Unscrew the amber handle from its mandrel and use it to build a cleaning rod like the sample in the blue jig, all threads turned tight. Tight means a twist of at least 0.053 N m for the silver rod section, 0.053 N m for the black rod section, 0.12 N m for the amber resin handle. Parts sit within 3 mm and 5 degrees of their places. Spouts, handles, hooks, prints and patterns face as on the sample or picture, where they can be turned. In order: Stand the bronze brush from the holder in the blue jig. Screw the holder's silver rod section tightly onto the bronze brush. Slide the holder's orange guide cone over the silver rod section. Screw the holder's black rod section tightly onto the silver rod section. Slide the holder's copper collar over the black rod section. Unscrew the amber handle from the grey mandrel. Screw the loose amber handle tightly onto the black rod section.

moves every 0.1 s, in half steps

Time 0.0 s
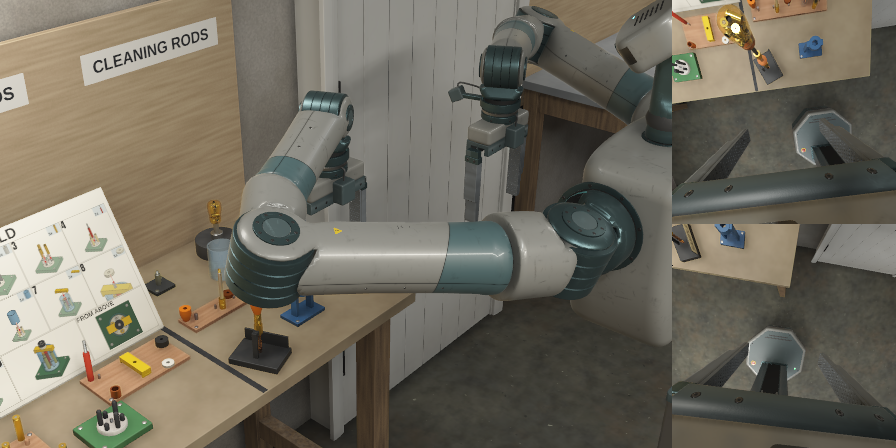C529 R571695614500600500567500575128e601637692 L495696566500600500567500575128e479642484

R503498500 L503498500
R503496500 L503494500
R503488500e501492501 L503486500e500490503
R503474500e501478501 L503474500e500476503
R503460500e501464501 L503460500e499462504
R503446500e501452501 L504446501e499452504
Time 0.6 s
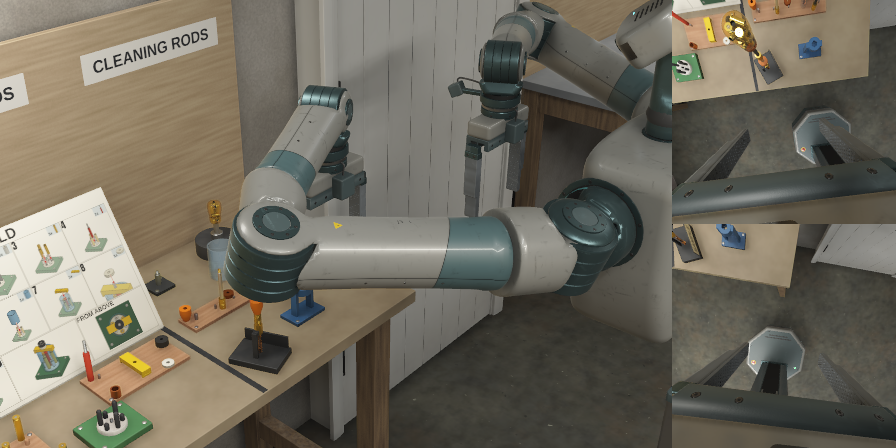C529 R570692614500600500567500574128e601634692 L495694566500600500567500575128e479639484

R504438501e501448501 L504438501e499448504
R504436501e501446501 L503436500e499446504
R503440500e501446501 L503438500e499444504
R503442500e500448500 L503440500e499444504
R503446500e499450501 L503444500e500446503
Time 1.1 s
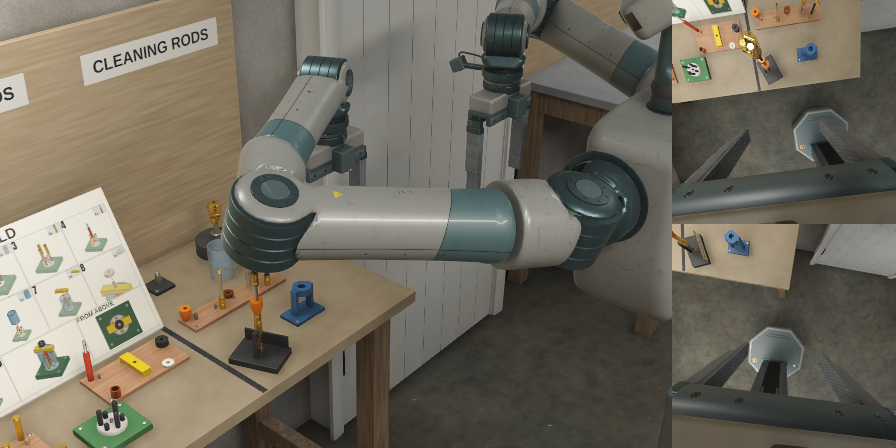C529 R571680614500600500567500574128e602623692 L495681566500600500567500575128e479628484

R503444500e499448501 L503444500e499446501
R504440498e501444501 L503438500e499442504
R504440498e501446501 L503440500e499444504
R504444498e501448501 L503442500e499446504
R503448500e500452503 L504446501e499448504
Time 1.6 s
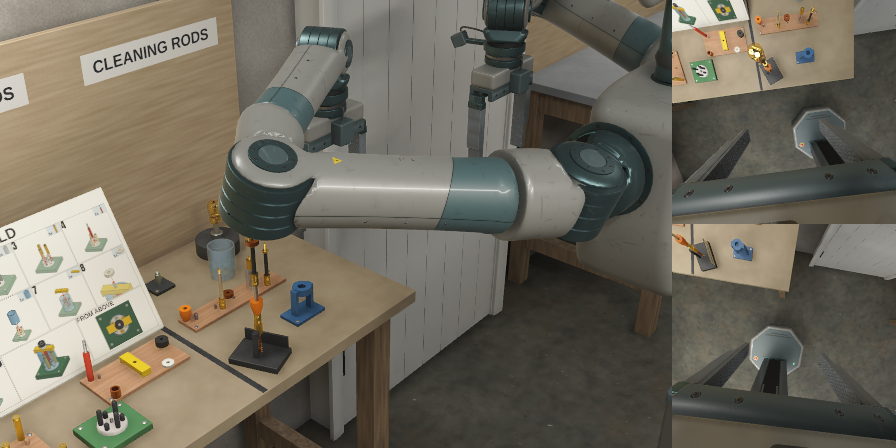C529 R571668614500600500567500575128e602612691 L495670566500600500567500575128e479617484

R503444500e501450501 L504442501e499446504
R503448500e500454503 L504448501e497450503
R504446501e500450503 L504446498e499448501
R504442501e500448503 L504442498e499444501
R503438500e501444501 L503438500e499440501
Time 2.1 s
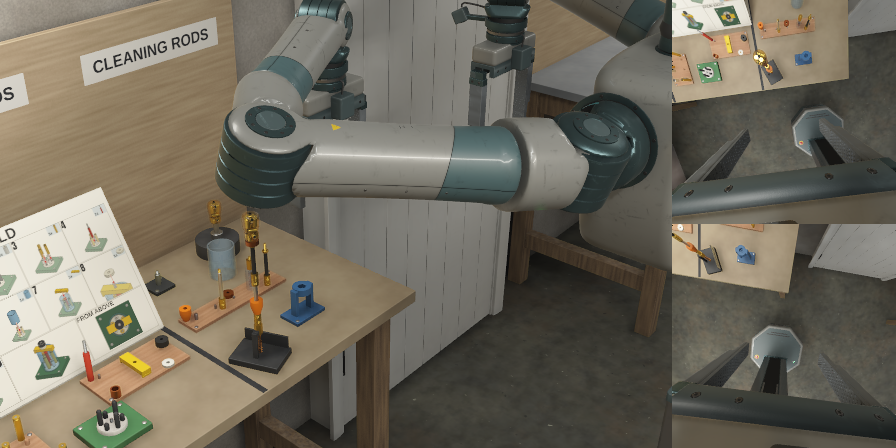C529 R571658614500600500567500575128e601601692 L495660566500600500567500575128e479606484

R503440500e501446501 L503440500e499444504
R503446500e501448501 L503444500e499448504
R503454500e500456503 L503454500e497452503
R503468500e500468503 L504466501e497462503
hold
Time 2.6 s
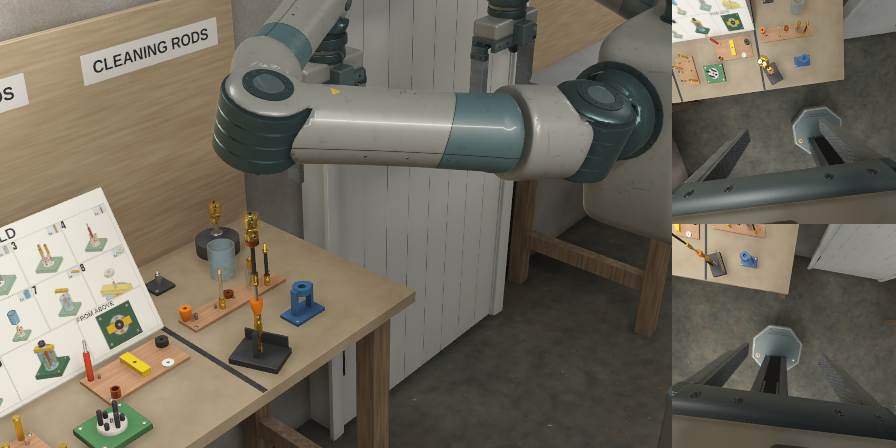C529 R570648614500600500567500574128e601591692 L495650566500600500567500575128e479596484

hold
hold
hold
B501500498
B505502489
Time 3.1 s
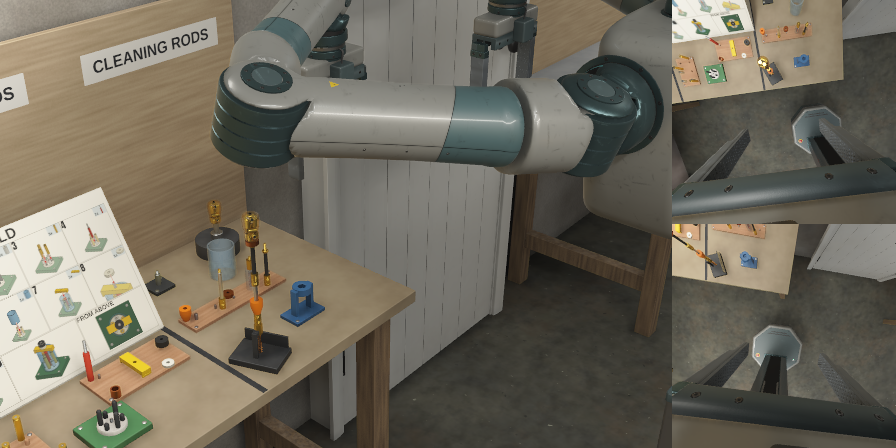C529 R571647614500600500567500574128e601590692 L495649567500600500567500574128e479595485

B513505475
R502498504 B521508459
B528509446
B533510436
L503498503 B536511431
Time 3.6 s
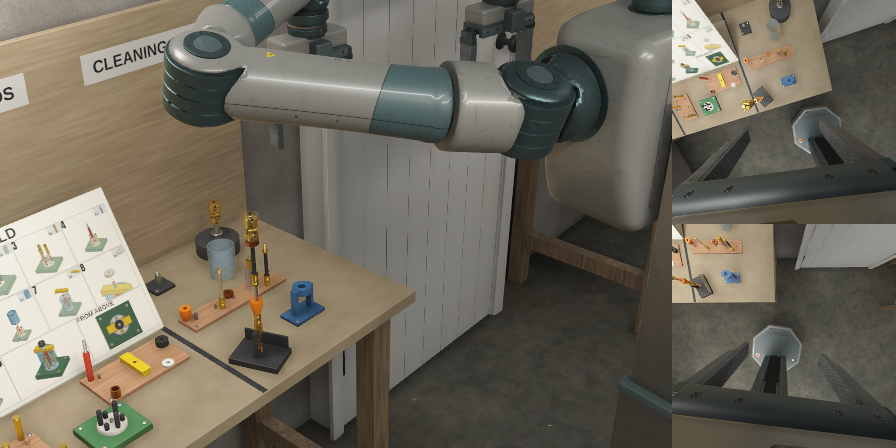C529 R570647629500600500578500562128e614590701 L488649594500600500578500563128e459595516

B536512430
B534511433
B530509440
B525508450
B518506463
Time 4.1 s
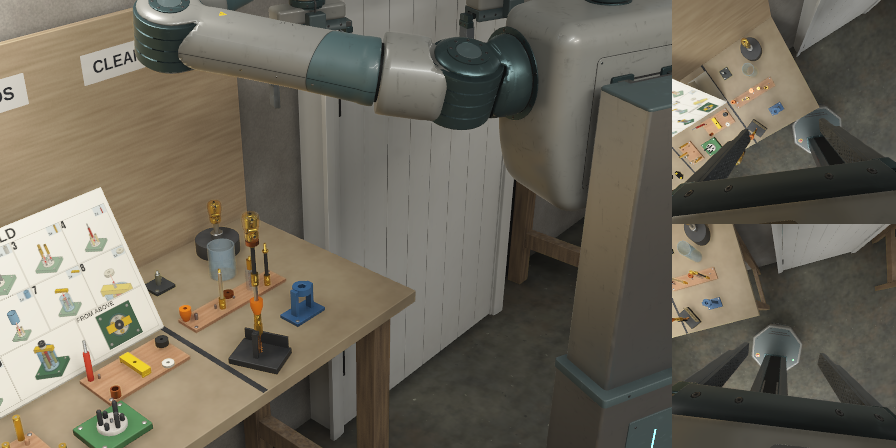C529 R575647651500600500591500541128e634590709 L488649638500600500591500541128e440594566

B510504479
hold
hold
hold
hold
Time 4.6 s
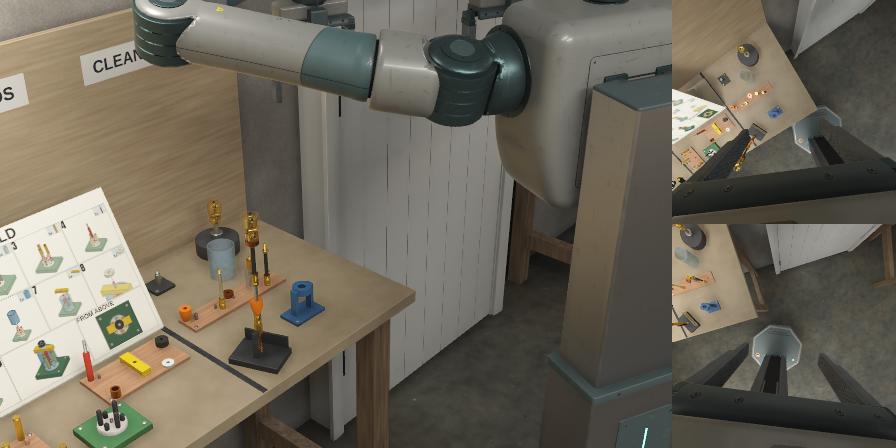C529 R576647651500600500592500539128e637590710 L488648640500600500592500539128e438594573

hold
hold
hold
hold
hold
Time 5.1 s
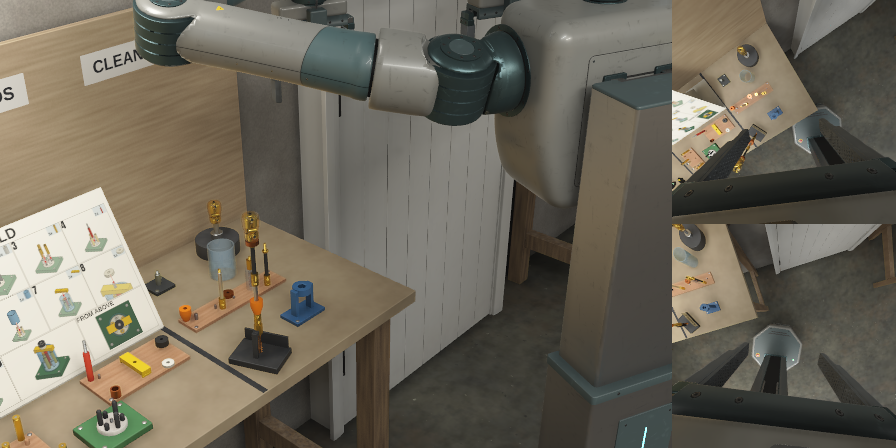C529 R576647652500600500592500539128e637590710 L488649641500600500592500539128e438595574

L494508497
L480524504500496500500
L458552508500488500500
L437576510500478500500
L421596509501468501500
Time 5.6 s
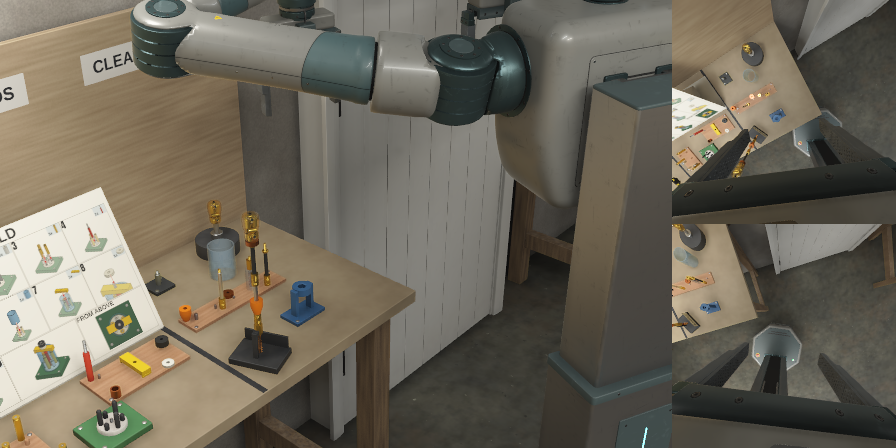C529 R576647652500600500592500539128e637590710 L481657643501600500589500546128e438599571

L413606510501464501500
L408612511501462501500
L408614511501462501500e496544478
L414620511500462503500e496540483
R504500501 L424626509500462503500e498540496
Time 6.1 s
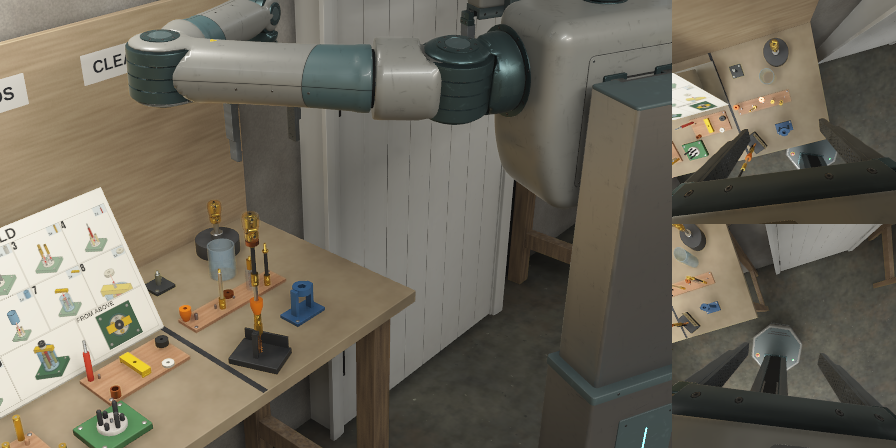C529 R576647652500600500592500539128e637590710 L463680645501600500574500567128e436608565

L442636507501460501500e500542500
L461642505501460501500
L479646502501460501500
L492644500501462501500
L499634499501466501500
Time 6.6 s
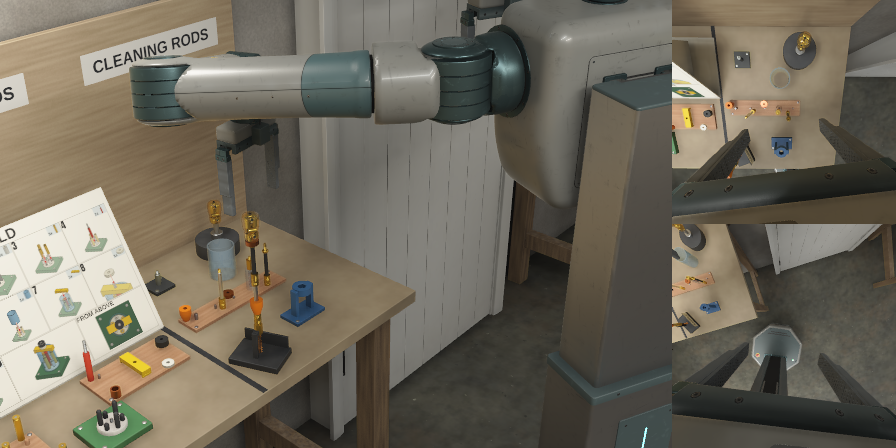C529 R576647652500600500592500539128e637590710 L456709646501600500553500585128e436617566

L501618499501472501500
L504594498501480501500
L504570498501488501500
L503544497
L503526500
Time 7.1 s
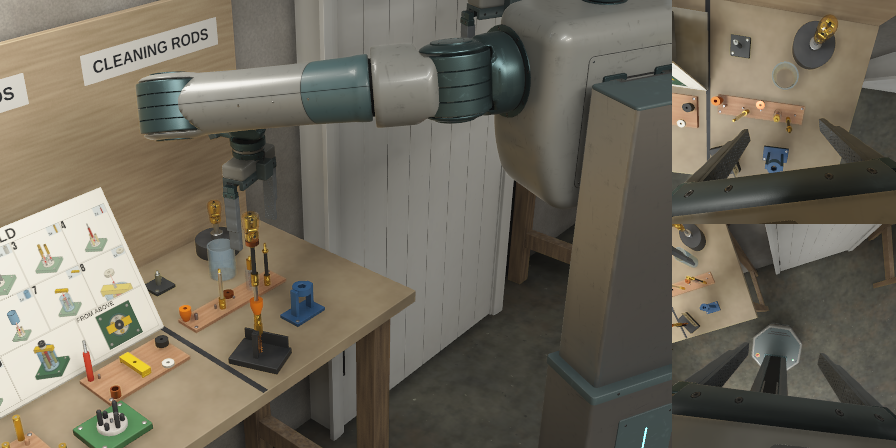C529 R576647653500600500592500539128e637590710 L456725646500600500544500590128e437625569

L503512500
hold
hold
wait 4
L504496498
L504494498e500494508
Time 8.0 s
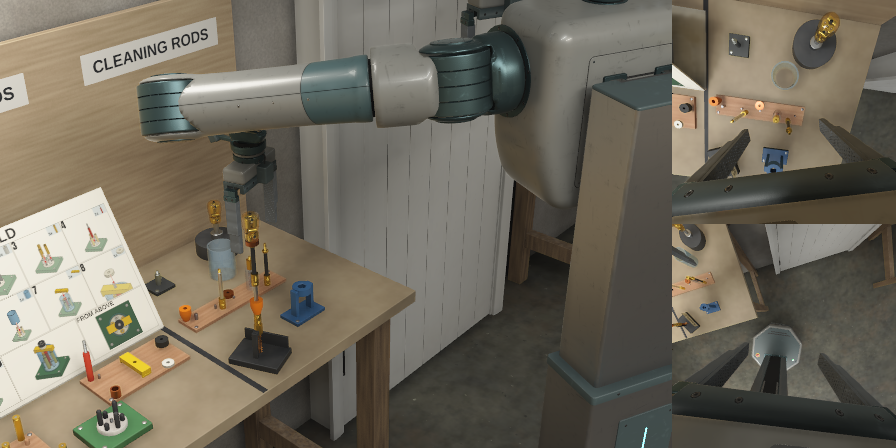C529 R576647652500600500592500539128e637590710 L456727646500600500543500590128e437626570

hold
L504496498
hold
hold
hold
L492504490500494500460
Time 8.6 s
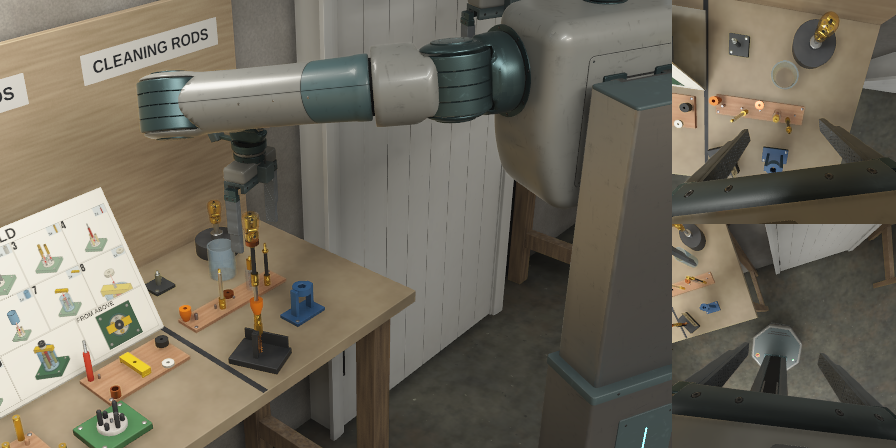C529 R576647652500600500592500539128e637590710 L456726646500600500543500590128e437625570

L485514484500490500460
L481536480500490500460
R503498497 L484554482500492500460
L491562489500494500460
L497560494500496500468
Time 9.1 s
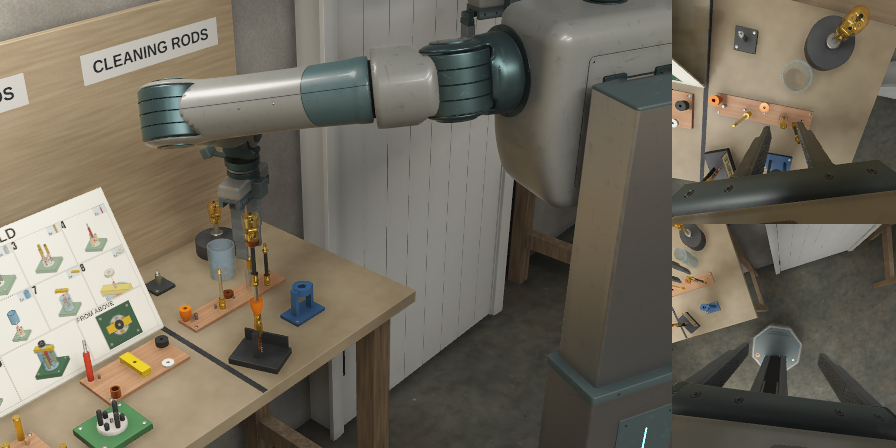C529 R576647652500600500592500539128e637590710 L453735643500600500538500592033e437628569

L501548499
L501534499
L503520497
hold
hold
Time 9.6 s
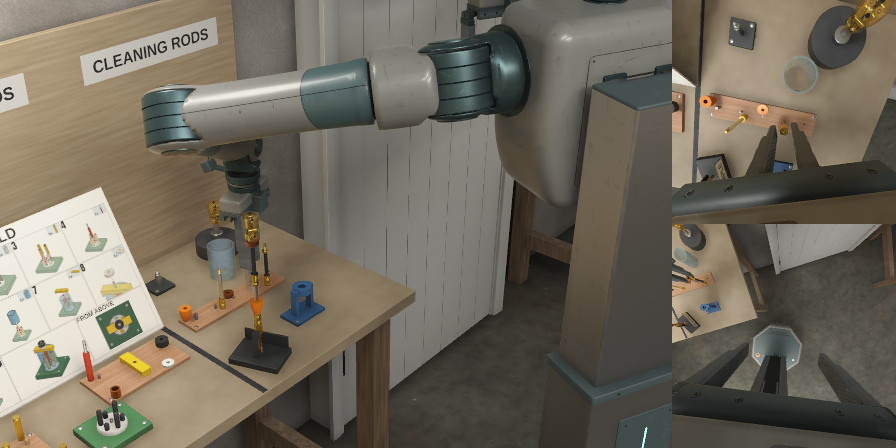C529 R576647652500600500592500539128e637590710 L453741643500600500538500593026e438631570

L501500499501500501474
L503498500
hold
hold
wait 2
L501486499
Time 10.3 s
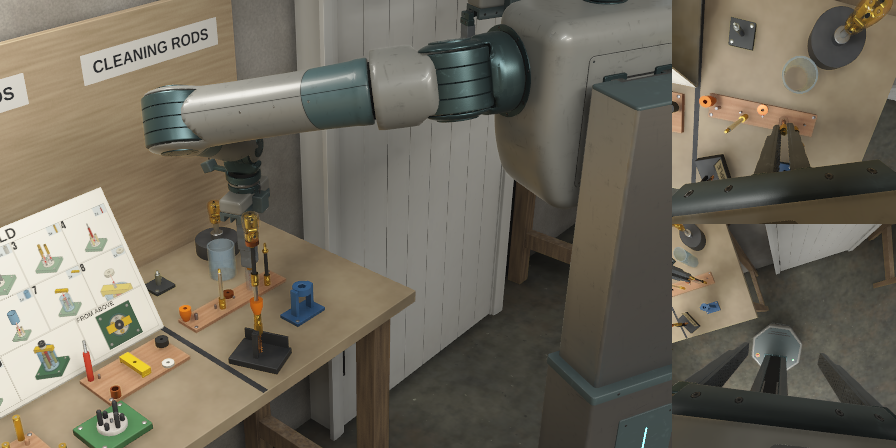C529 R576647652500600500592500539128e637590710 L453741643500600501538499593012e438631570

L501470499
L501448499e496476496
L503428500
L504402498
L507386493497502500500
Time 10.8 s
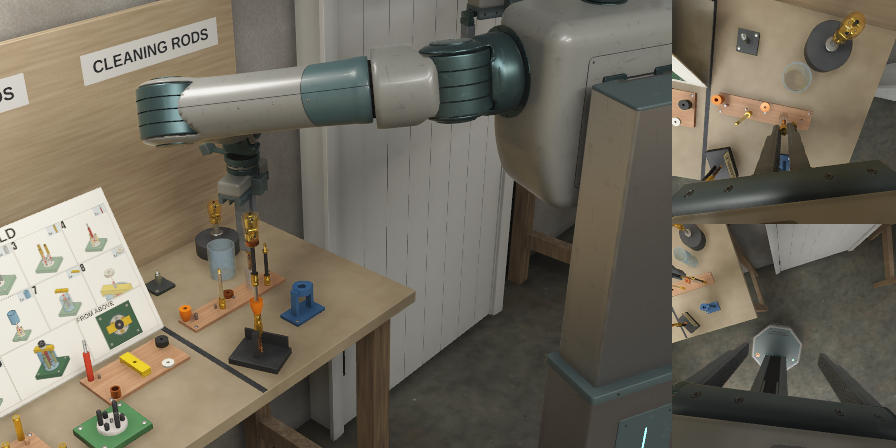C529 R576647652500600500592500539128e637590710 L453729643500600501538499593012e437627567

L517396464497512500500
L532422429497522500500
L552456404500528500500
L570480396500532500500e501484422
L594496410499534499500
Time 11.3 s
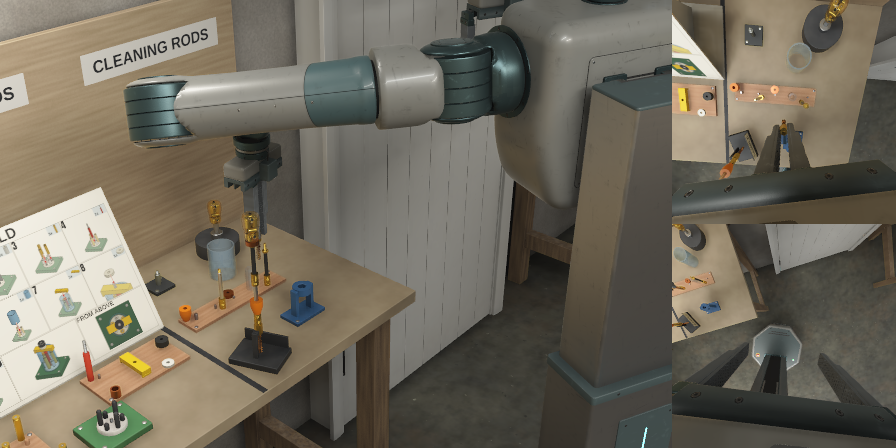C529 R576647652500600500592500539128e637590710 L459717631499600501550500587012e436621554

L609504434499534499500
L610512457499530499500
L598520473499526499500
L570526483499520499500
L545528490
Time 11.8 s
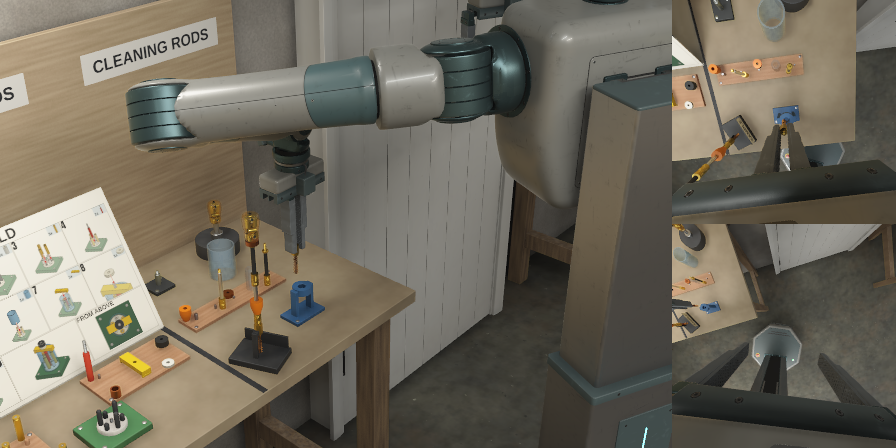C529 R576647653500600500592500539128e637590710 L478720622500600500566500575012e436623554

L524524495
L511516497
L506510500
hold
L503500500
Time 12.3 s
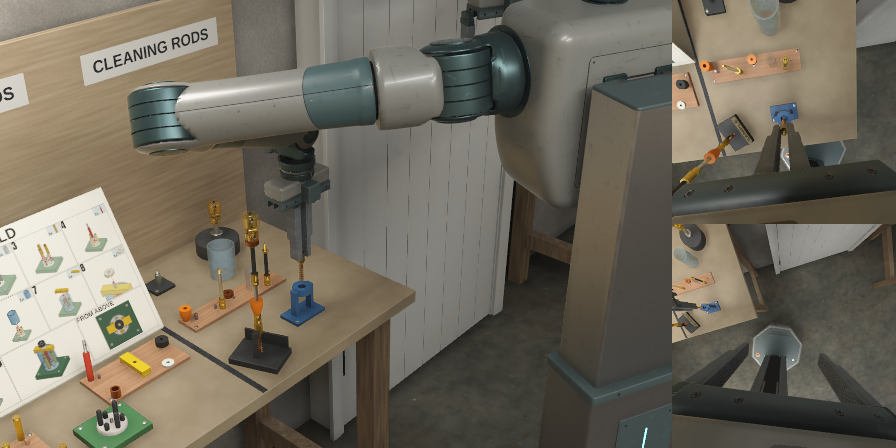C529 R576647652500600500592500539128e637590710 L480724621500600500568500574012e437625556

hold
hold
L503510500501500501500
L501524501
L501546501
L501560501
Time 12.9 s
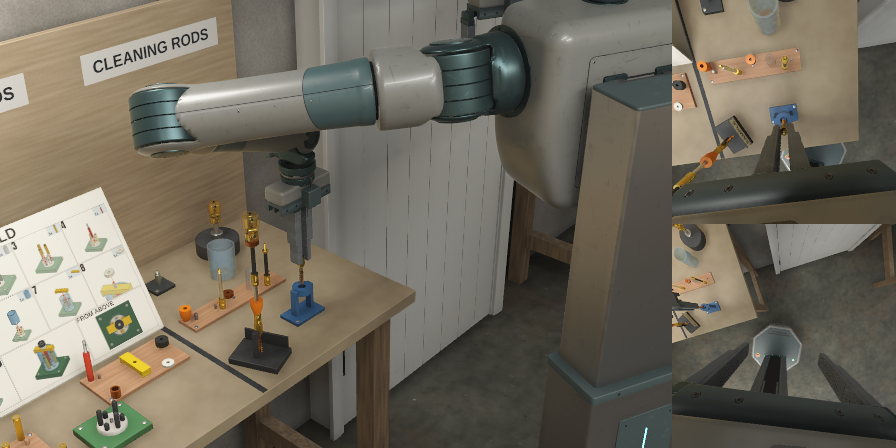C529 R576647652500600500592500539128e637590710 L480728621500600500568500574012e437626557

L501562499
L503554500
L503538500
L503526500e501508514
L501516499
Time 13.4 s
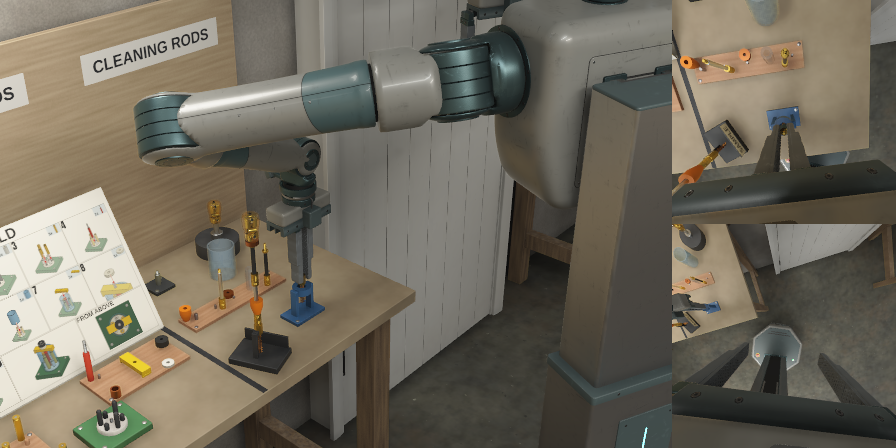C529 R576647652500600500592500539128e637590710 L480738621500600500568500574012e437631560

L501514499
L503512500
L503510500
hold
hold
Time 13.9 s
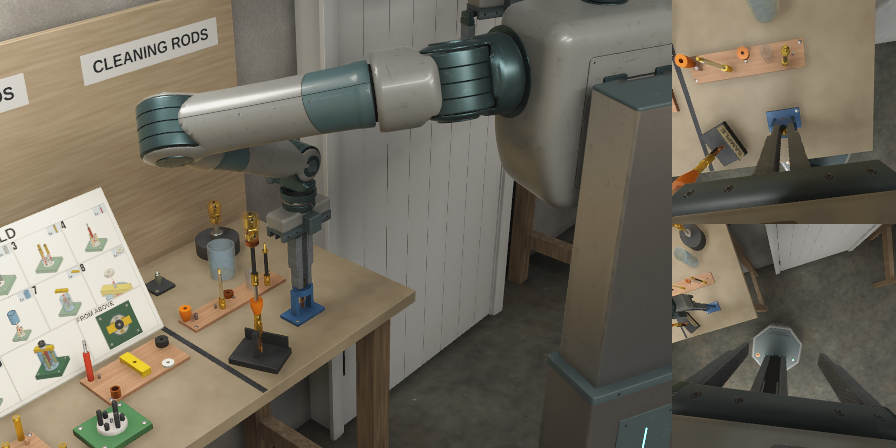C529 R576647652500600500592500539128e637590710 L480741621500600500568500574012e437631561

hold
hold
L503498500500500500513
hold
hold
hold
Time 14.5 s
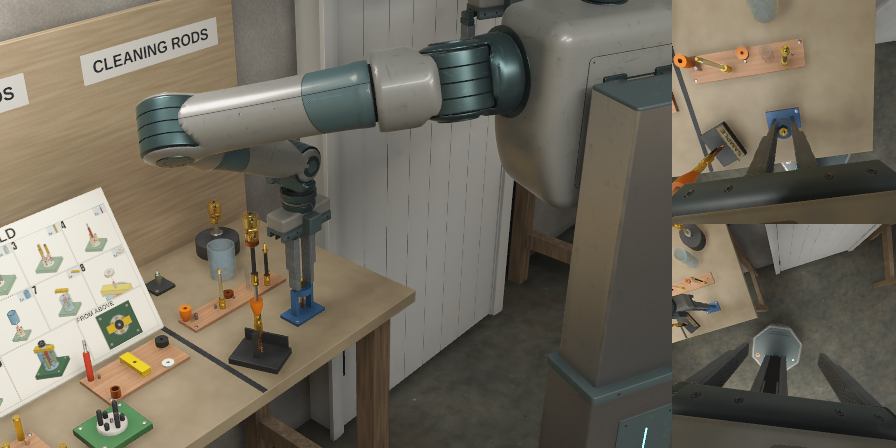C529 R576647652500600500592500539128e637590710 L480741622500600500568500574025e437631561

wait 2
L501486499
L501472499
L501450499500498500500
L499434499500492500503
L483426501500480500500
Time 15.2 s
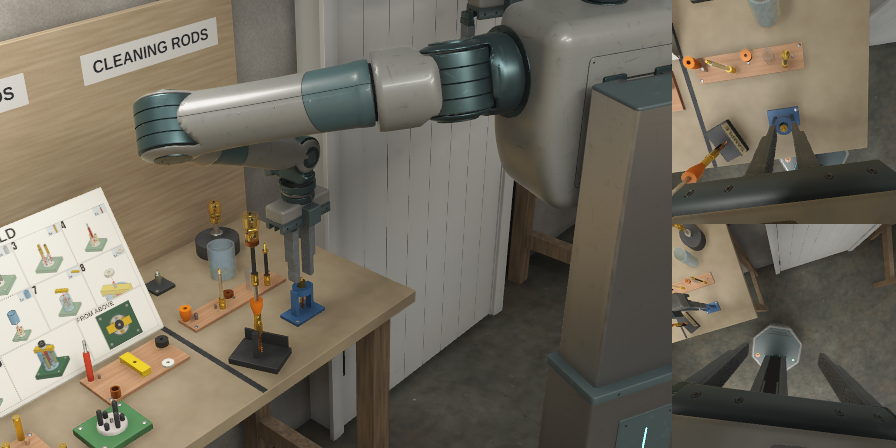C529 R576647652500600500592500539128e637590710 L480735622500600500567500574028e437629559

L467428500500468500500
L445440504500458500500
L431456504500454500504
L420472508500452500500
L415484507500452500500e500482476
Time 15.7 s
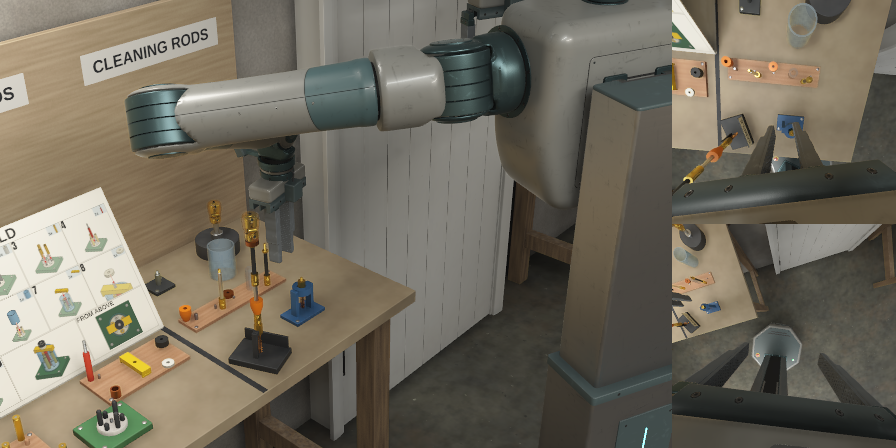C529 R576647652500600500592500539128e637590710 L469724622500600500545500589032e437624551

L413492507501452501500
L411496505501450501500
L411498505501450501500
L411500505500452500500
L414508505500454500500
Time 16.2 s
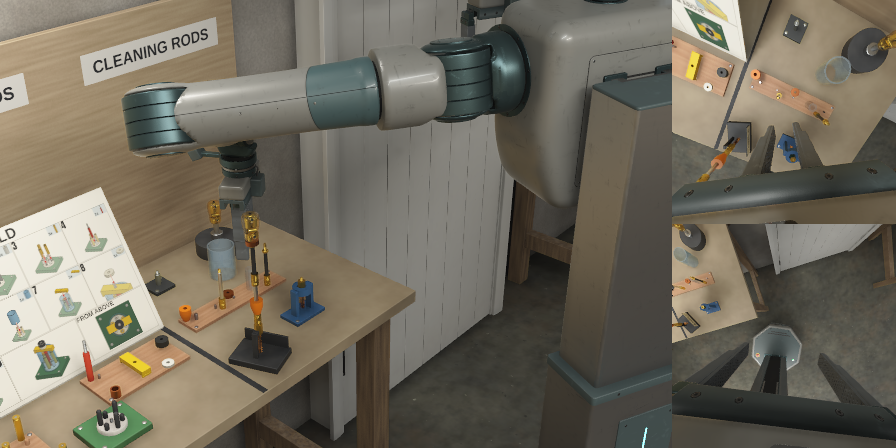C529 R576647652500600500592500539128e637590710 L452724624500600500513500599032e437622547

L422514505500456500500
L441522505500466503500
L462524503500478503500
L480522501
L493514499
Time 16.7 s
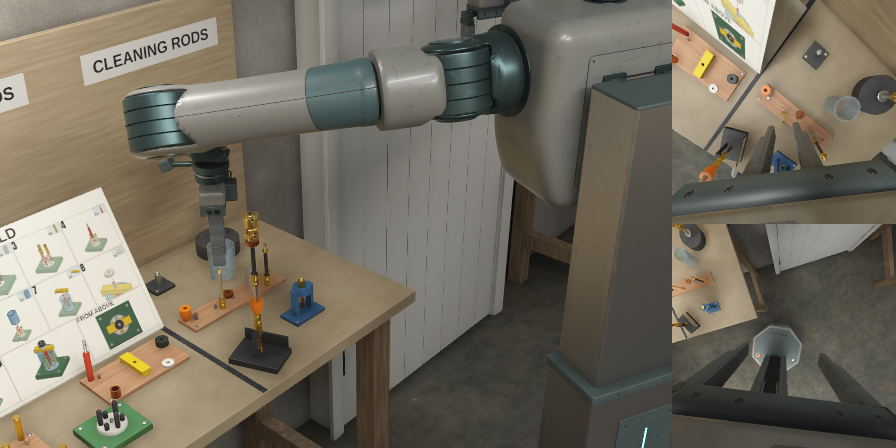C529 R576647652500600500592500539128e637590710 L440728625500600500491500600032e437623548

L499508499
hold
hold
hold
hold
L503508500500500500493
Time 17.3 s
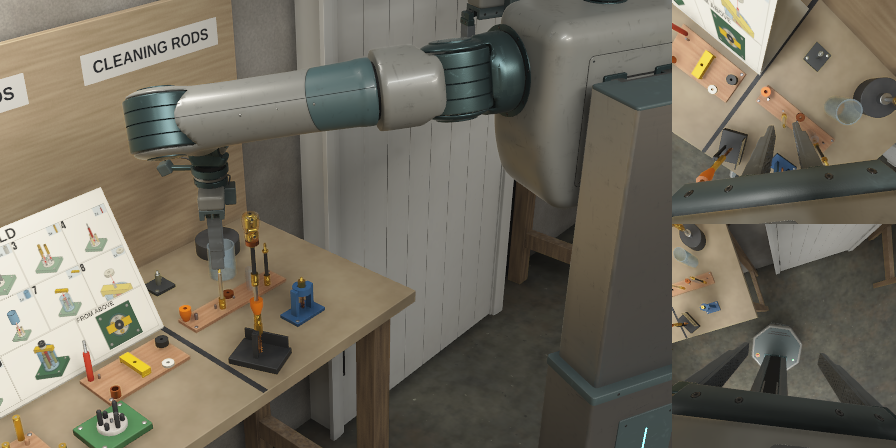C529 R576647652500600500592500539128e637590710 L439729625500600500491500600032e437623548

L503524500
L501552499
L501576499e500526535
L500586500e500528541
L501586501
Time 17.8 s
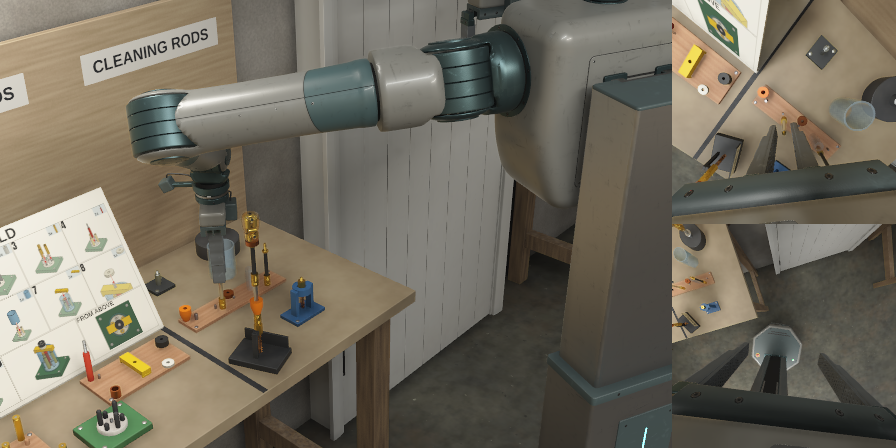C529 R576647652500600500592500539128e637590710 L439740625500600500491500600025e437627553

L503574500
L503560500
L503544497
L503530497
L501518499
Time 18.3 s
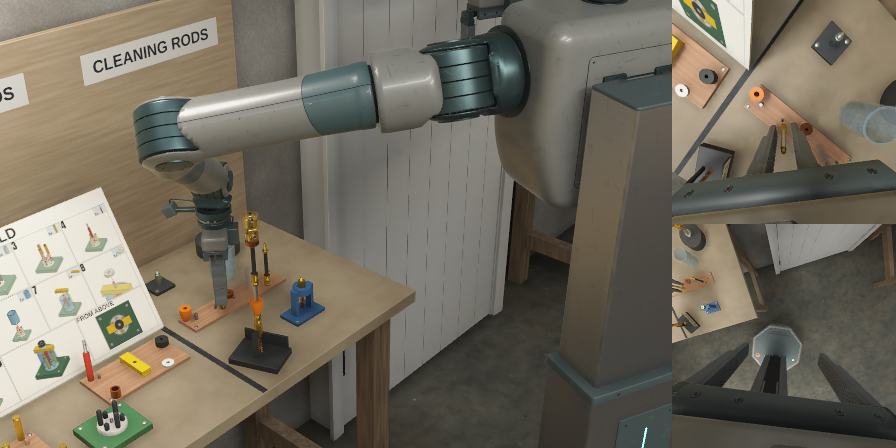C529 R576647652500600500592500539128e637590710 L439752625500600500491500600025e438632558

hold
hold
L503498500500500500474
hold
hold
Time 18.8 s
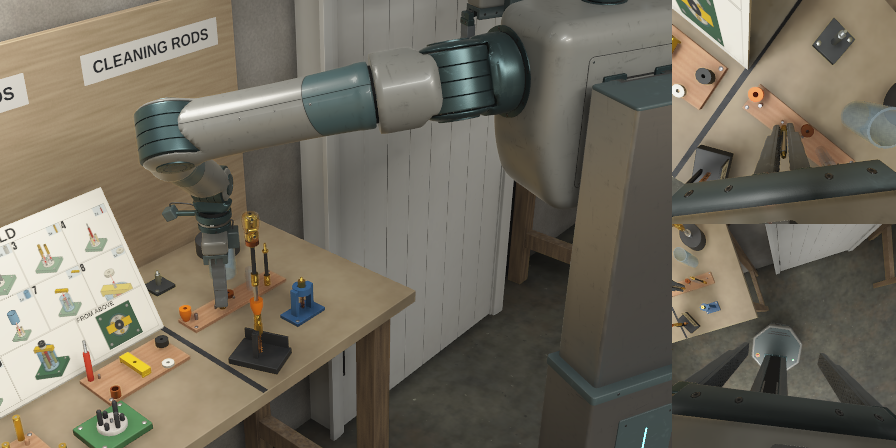C529 R576647652500600500592500539128e637590710 L439753625500600500491500600012e438632558

hold
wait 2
L503482500
L504466498
L504440498500498500500
L511420497500496500500
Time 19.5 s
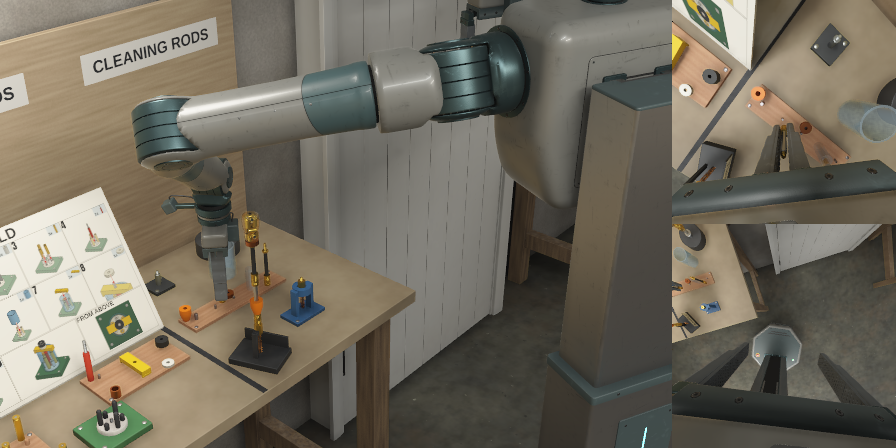C529 R576647652500600500592500539128e637590710 L439748625500600500490500600012e437631556

L534402496500490500500
L562396494500484500500
L596408490500482500500e499472477
L620428490500480500500e498480490
L637448487500480500500e499492507
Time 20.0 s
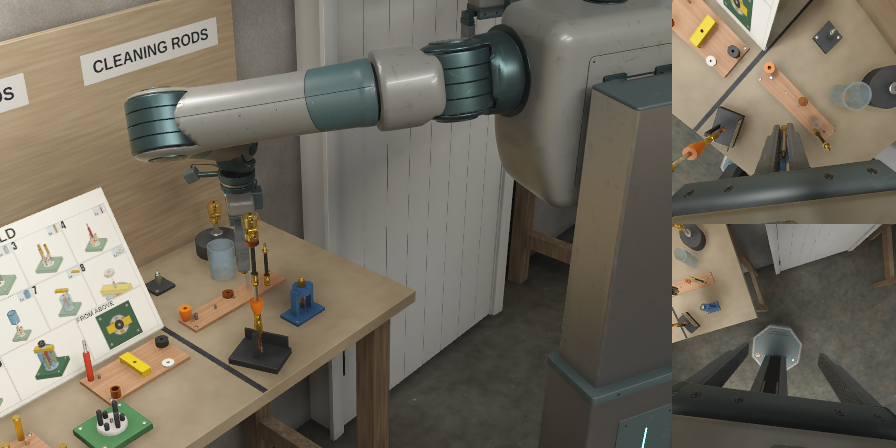C529 R576647652500600500592500539128e637590710 L454731624499600501480499598012e437624550

L641460488499478499500e498502520
L633472488499480499500e499510531
L618486489499482499500e499516537
L590502490e500520535
L563514493501492499500e501518528
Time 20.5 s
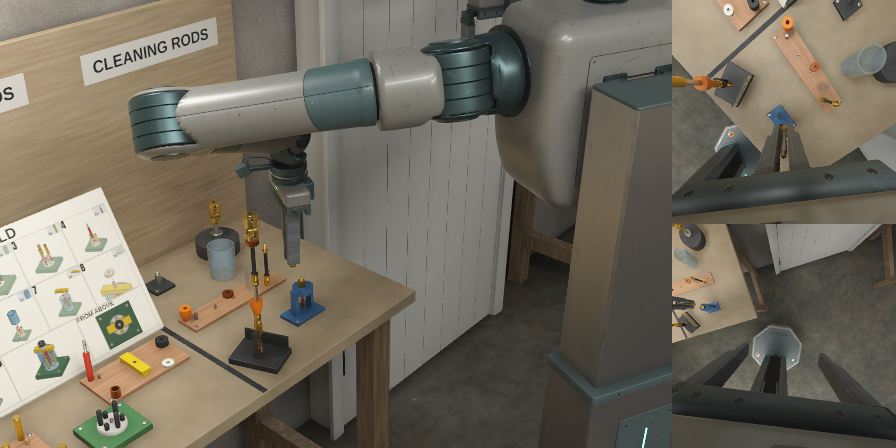C529 R576647652500600500592500539128e637590710 L477727622499600500468500595012e437626555

L537518496
L518516498
hold
L504504498
hold
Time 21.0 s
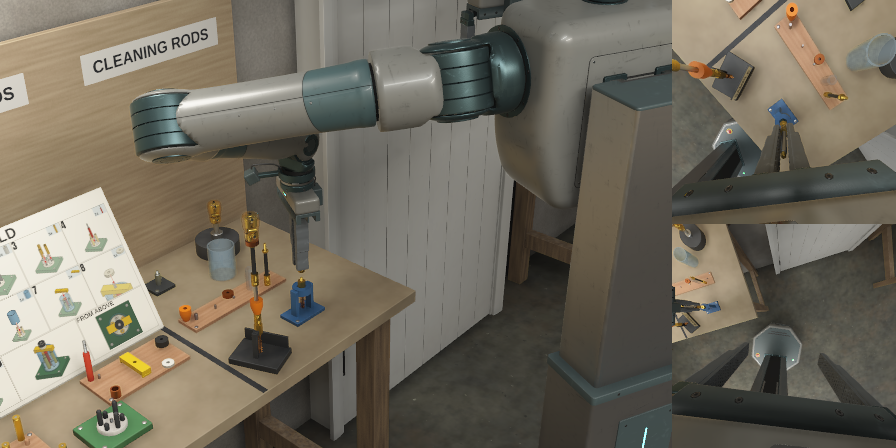C529 R576647652500600500592500539128e637590710 L480730622500600500467500594012e437628557

hold
hold
L503506497
L503514497
L503516497
L501516499
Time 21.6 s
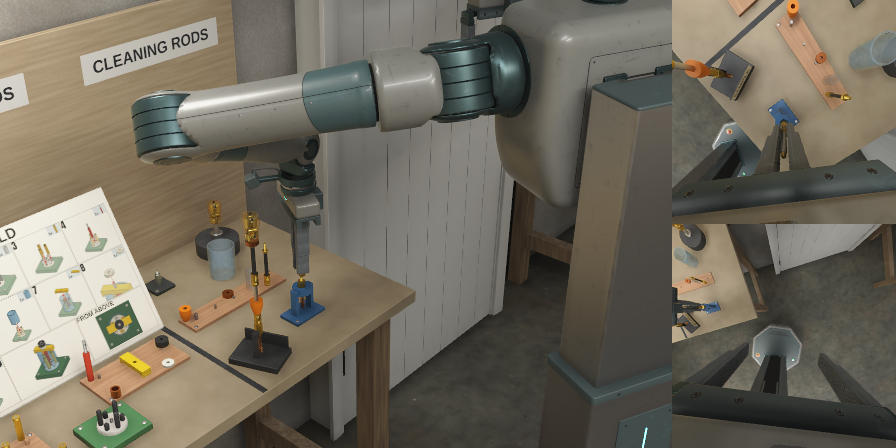C529 R576647652500600500592500539128e637590710 L480732621500600500467500594012e437629557

L501512499
L501512499
hold
hold
hold
